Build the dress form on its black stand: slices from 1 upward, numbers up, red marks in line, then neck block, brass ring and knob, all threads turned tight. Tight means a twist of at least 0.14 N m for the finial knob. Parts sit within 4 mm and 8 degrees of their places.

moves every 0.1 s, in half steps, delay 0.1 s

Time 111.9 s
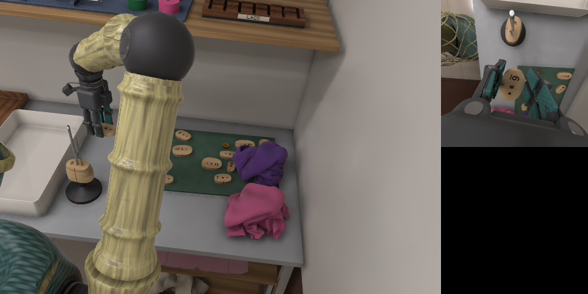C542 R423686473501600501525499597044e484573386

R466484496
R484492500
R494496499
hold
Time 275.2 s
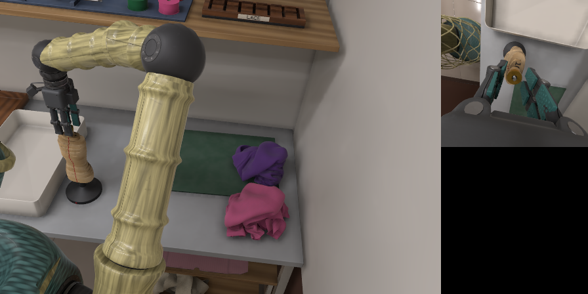C542 R401689473501600500517500598038e488586405

R527492495
R553488492
R576494491e565498473
R589508492e575506474
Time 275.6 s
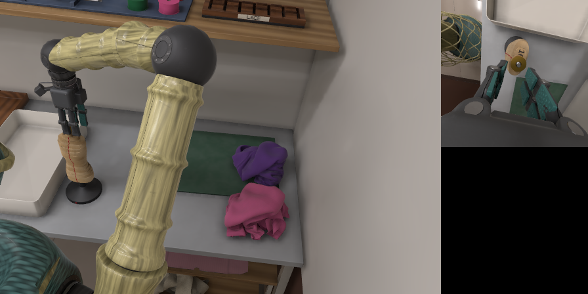C542 R409687472501600500517500598038e494585402

R593536499500496500500e572516486
R588564508500490500500e564528505
R578588519500480498500e556542524
R565600530500470498500e546556541
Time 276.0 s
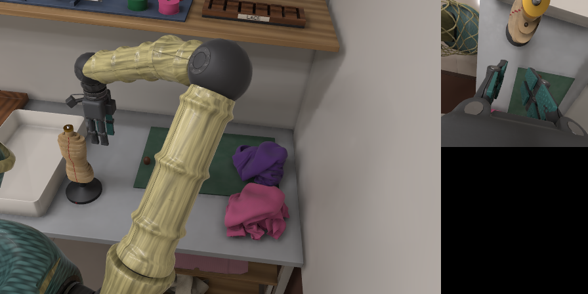C542 R429697472500600500512500599038e510589399

R554606540500462500500
R545606549500460500500
R540602559500458498500
R536598569502458498500e519580563
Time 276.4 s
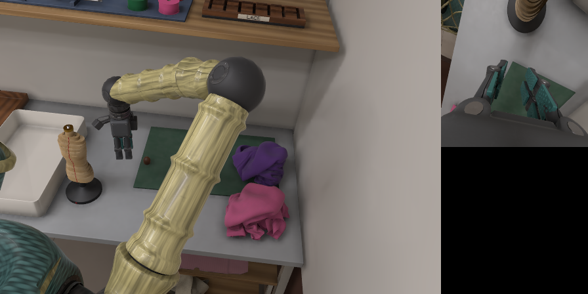C542 R441720482500600499483501599038e519603410

R533588580502460500500
R532576590502464500500
R526558588502472500500
R517538576502482500500e496556538
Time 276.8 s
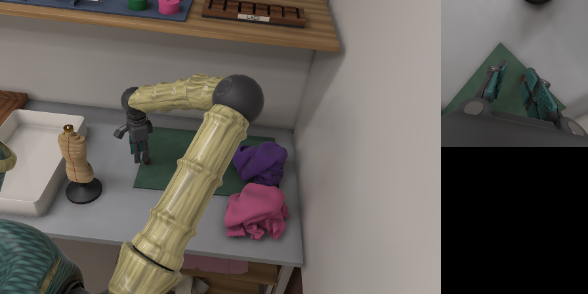C542 R449739500500600499456501590038e522621423

R511522560502490498500e493540527
R506508537
R502500518
R499498506502500500500
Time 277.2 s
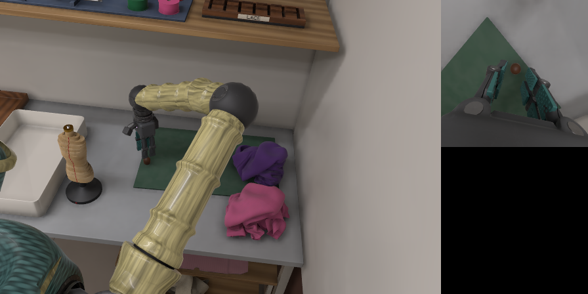C542 R451743511501600499450501587038e520630429

hold
hold
hold
hold
R498504500
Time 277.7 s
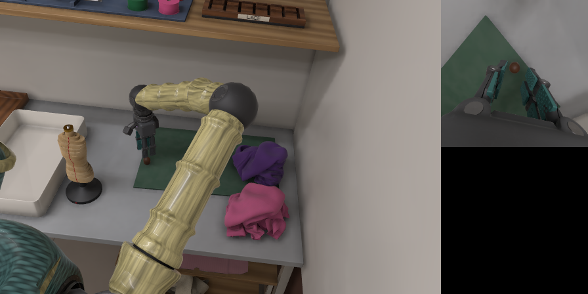C542 R451743511500600500450501586038e520630430

R500512502
R500526502
R500540500
R498546500
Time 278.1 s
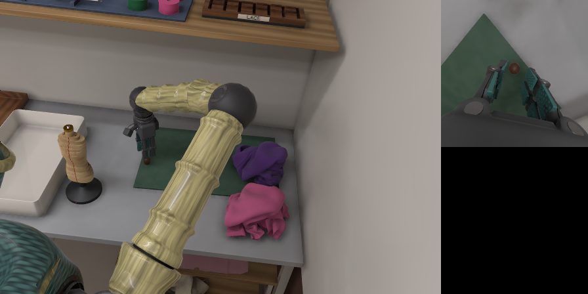C542 R451746511500600500450501586038e520632431

R498546500
R500532500
R500514500
R500504500
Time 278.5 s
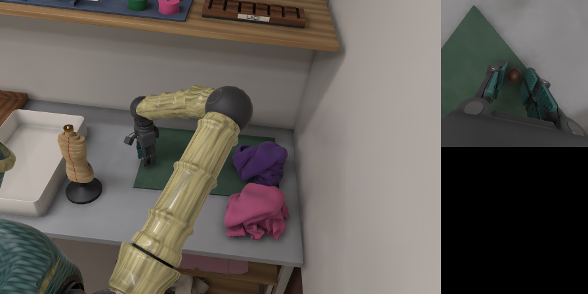C542 R451756511500600499450501586038e518636433

hold
hold
hold
R500498498500500500479
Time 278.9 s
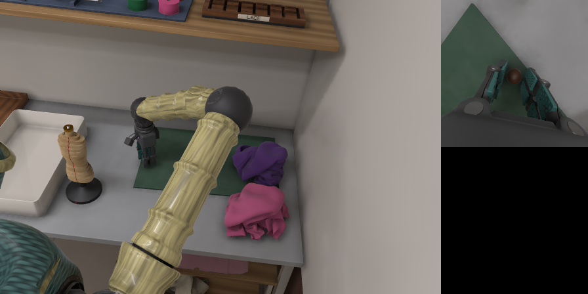C542 R451756511500600500450501587038e518636434

hold
R498500500
hold
hold
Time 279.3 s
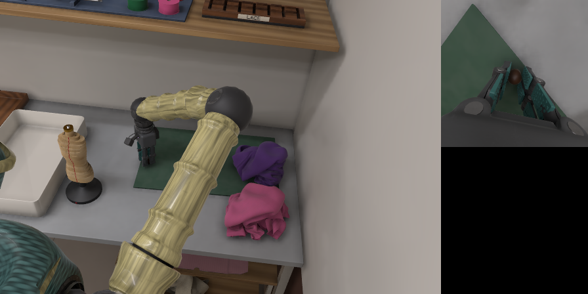C542 R451756511500600500450501587024e518636434

R500500500500500500492
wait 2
R500498500
R500492500e506500497
R498480498e507494495
R493456493e503478488
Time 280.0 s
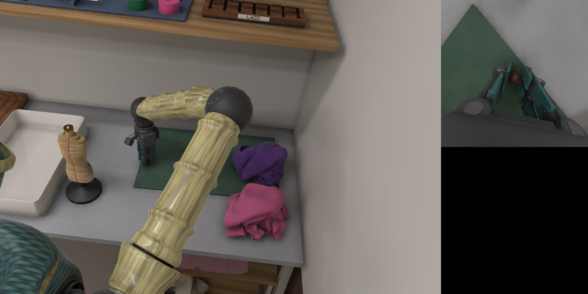C542 R451756511500600500450500586024e519636433

R485430488e500462480
R470410476e495448473
R456398463e490440469
R445394455e486436468
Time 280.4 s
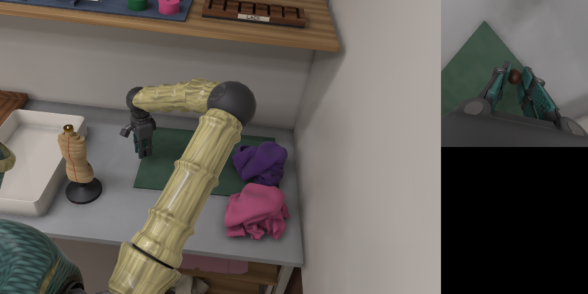C542 R448742508500600500450500587024e519628429

R439396451e481440470
R435398450e477440469
R433402448e475446469
R433400448e471446469
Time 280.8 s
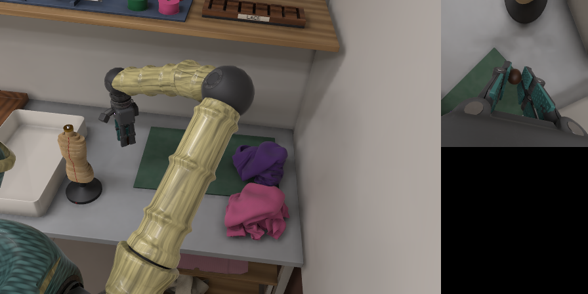C542 R435719498501600500450500587024e515614422

R433400450e471448471
R435398454e471452471
R440400459e471456471
R452412466e475464475
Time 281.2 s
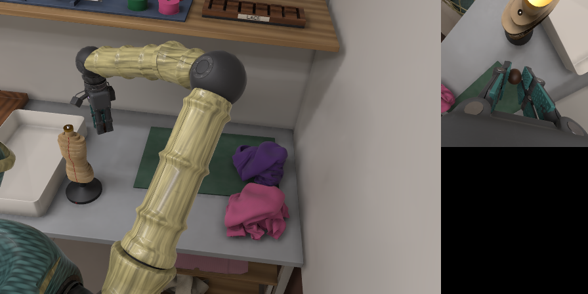C542 R421697487501600500450500587024e509602414

R463428476e478472479
R477456487e485484488
R487476494e493492495
R496490498e498498500
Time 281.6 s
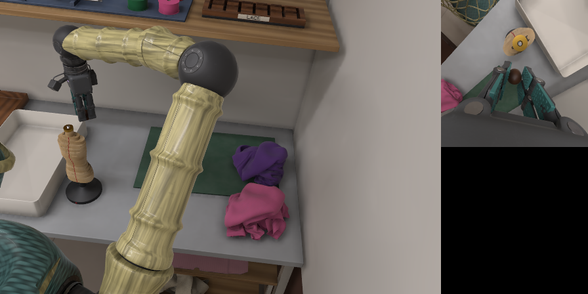C542 R412681482501600500450500586024e504596410

hold
hold
hold
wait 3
R494500495
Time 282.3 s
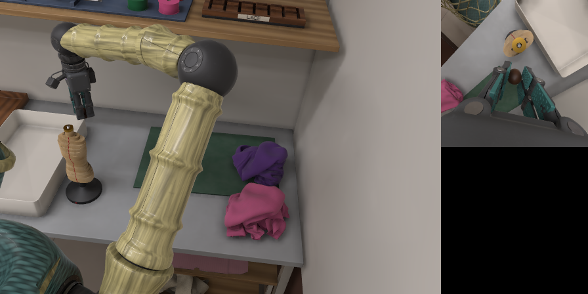C542 R412680482500600500450501586024e504595410

R487500490
R472500479
R459500469
R455500467
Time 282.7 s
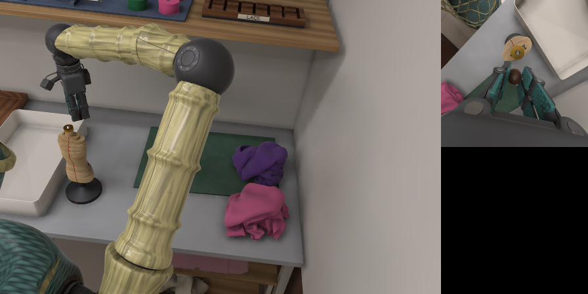C542 R408680478500600500450500587024e502594409

R461500469
R476504481
R489510491
R498514498
